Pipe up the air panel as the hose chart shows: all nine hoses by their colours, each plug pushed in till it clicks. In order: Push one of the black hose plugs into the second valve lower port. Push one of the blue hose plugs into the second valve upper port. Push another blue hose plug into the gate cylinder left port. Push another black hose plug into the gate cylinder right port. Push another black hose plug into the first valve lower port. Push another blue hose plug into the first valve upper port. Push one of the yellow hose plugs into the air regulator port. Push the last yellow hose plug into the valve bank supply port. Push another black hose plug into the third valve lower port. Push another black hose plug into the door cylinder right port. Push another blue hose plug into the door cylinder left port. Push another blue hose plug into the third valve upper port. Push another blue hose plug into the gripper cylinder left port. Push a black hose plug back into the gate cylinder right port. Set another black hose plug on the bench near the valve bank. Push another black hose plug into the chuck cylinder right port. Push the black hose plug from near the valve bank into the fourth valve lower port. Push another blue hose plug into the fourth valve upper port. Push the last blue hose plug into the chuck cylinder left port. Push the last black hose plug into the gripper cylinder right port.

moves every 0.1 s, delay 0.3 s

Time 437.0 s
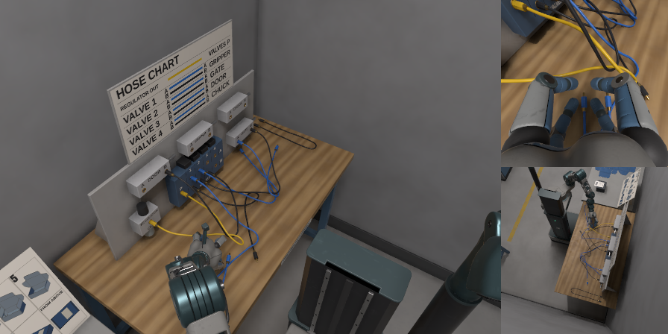C543 R472772434510566575564553445038t500471657i528500658m500528657r471500658e478675341

R500511500
R500507500
R501506500
R500506500
R500506500m500503501r497500501
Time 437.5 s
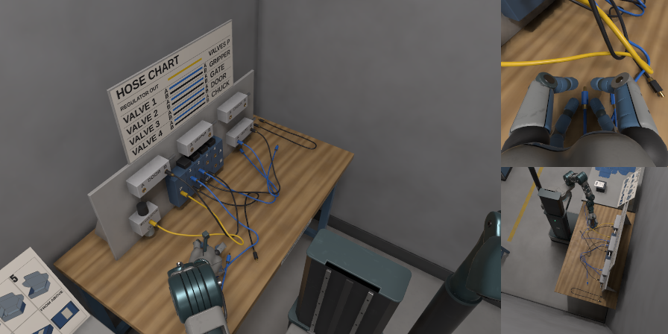C543 R472779434508565575565554446037t500471657i528500658m500527657r473500657e477679344

Rm500504502r496500502
Rt500506500i494500500m500499502r502500502
Rt500504500i496500499m500501501r500500501
R500506500t500509496i486500494m500490496r510500496
Rt500515492i476500487m500480489r520500489
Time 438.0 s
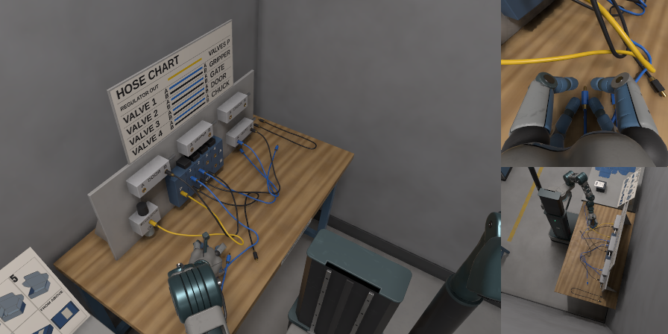C543 R472780434508565575565554446030t500474657i526500658m500523656r477500656e476679345

R500505500t500521488i468500480m500470482r530500481
Ri475500484m500471482r530500481
Rt500509495i485500490
Rt500509495i487500491m500472482
hold
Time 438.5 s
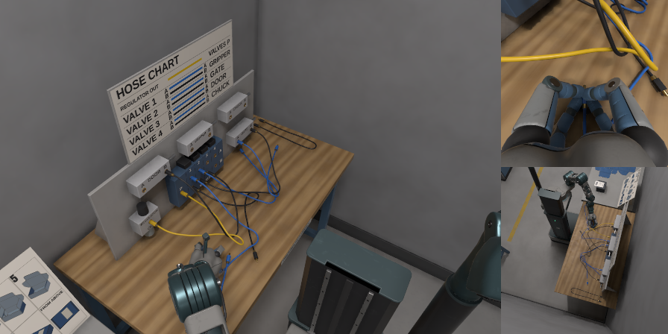C543 R472781434508565575565554446011t500488650i504500647m500518654r482500654e476680345

R500500500
R500495500
R500486500
R500478500
R500477500
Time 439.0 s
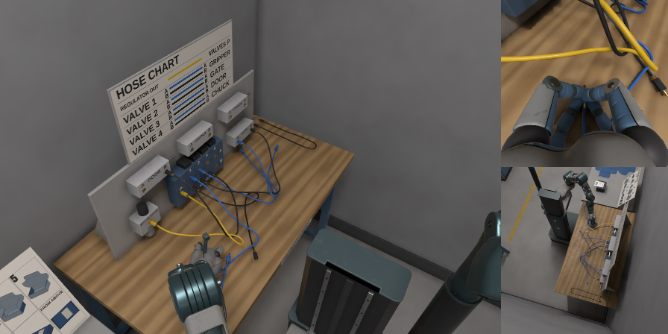C543 R472779434508566575565553446011t500488650i505500647m500518654r482500654e476679345

R500480500
R500488500
hold
hold
hold
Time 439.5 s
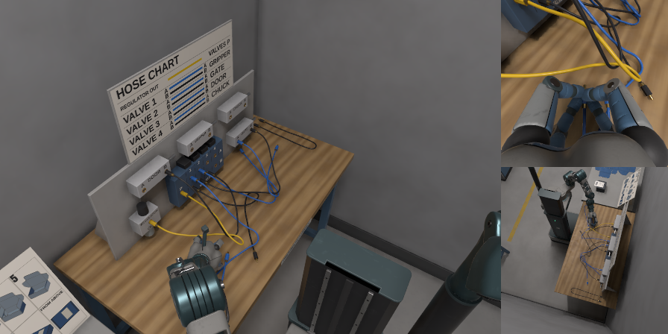C543 R472770434508566575565554446011t500488650i505500647m500518654r482500654e479674340

hold
hold
hold
hold
hold
